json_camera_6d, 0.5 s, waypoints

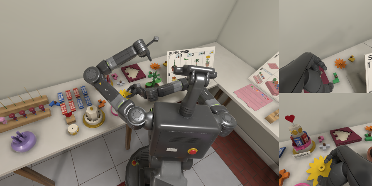R -82 4 1054, -76 42 49, -1 -77 64, 24, tips 15 20 124, 15 74 125, 7 43 74, -10 40 66, -22 39 59. L 66 -250 1047, 43 45 79, 33 73 -60, 24, tips 15 -20 125, 15 -74 126, 7 -43 74, -10 -40 66, -21 -39 59. Base. Camera 886, 8 -64 -76
{"right": {"position": [-0.082, 0.004, 1.054], "rotation": [-0.651, -0.480, -0.588, -0.011, -0.768, 0.640], "gripper": 0.024, "thumb": [0.015, 0.020, 0.124], "index": [0.015, 0.074, 0.125], "middle": [0.007, 0.043, 0.074], "ring": [-0.010, 0.040, 0.066], "little": [-0.022, 0.039, 0.059]}, "left": {"position": [0.066, -0.250, 1.047], "rotation": [0.842, -0.515, -0.164, 0.331, 0.731, -0.596], "gripper": 0.024, "thumb": [0.015, -0.020, 0.125], "index": [0.015, -0.074, 0.126], "middle": [0.007, -0.043, 0.074], "ring": [-0.010, -0.040, 0.066], "little": [-0.021, -0.039, 0.059]}, "base": [0.000, 0.000, 0.000]}

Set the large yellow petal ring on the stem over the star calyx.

{"right": {"position": [-0.097, -0.003, 1.088], "rotation": [-0.643, -0.459, -0.613, -0.062, -0.767, 0.639], "gripper": 0.024, "thumb": [0.015, 0.020, 0.124], "index": [0.015, 0.073, 0.126], "middle": [0.007, 0.044, 0.073], "ring": [-0.010, 0.040, 0.065], "little": [-0.021, 0.039, 0.060]}, "left": {"position": [0.053, -0.308, 1.103], "rotation": [0.830, -0.487, -0.272, 0.241, 0.752, -0.613], "gripper": 0.024, "thumb": [0.015, -0.019, 0.125], "index": [0.015, -0.074, 0.126], "middle": [0.007, -0.043, 0.074], "ring": [-0.010, -0.040, 0.066], "little": [-0.021, -0.040, 0.059]}, "base": [0.000, 0.000, 0.000]}
